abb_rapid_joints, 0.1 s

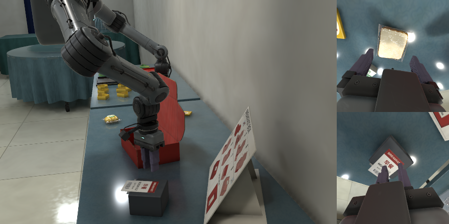R joints 29 69 -73 117 -56 -35 83, 262 -330 931, 1 1 -100, 64 -77 0, 26. L joints 37 64 -73 78 -54 -13 66, 379 490 887, 1 0 -100, -49 -87 0, 94. Torso joints 630. Base. Camera 222 -1498 1479, 9 95 -30, 99 -10 -4
T_ROB_R: MoveAbsJ [28.5,69.4,-73.5,116.8,-56.2,-34.8,83.3], vmax, fine, tool0;
T_ROB_R: g_MoveTo 26.2;
T_ROB_L: MoveAbsJ [37.0,64.5,-72.6,78.1,-53.9,-13.3,66.5], vmax, fine, tool0;
T_ROB_L: g_MoveTo 93.8;
Set_torso [629.6];
Set_base [0.0,0.0,0.0];

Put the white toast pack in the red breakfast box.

T_ROB_R: MoveAbsJ [28.5,69.6,-73.5,116.8,-56.1,-34.8,83.2], vmax, fine, tool0;
T_ROB_L: MoveAbsJ [36.1,62.5,-73.0,75.0,-52.1,-13.0,65.0], vmax, fine, tool0;
Set_base [0.1,0.0,0.0];
